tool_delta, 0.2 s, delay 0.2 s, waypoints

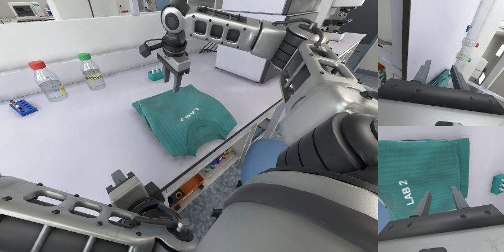R -63 237 500, -15 95 26, -62 -30 72, 49. L -148 323 164, -60 45 66, -32 -89 31, 49. Base. Head -45 41. Camera 396, 0 66 75, 100 0 0

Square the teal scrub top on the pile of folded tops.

R494513506 L500500500 B500500500
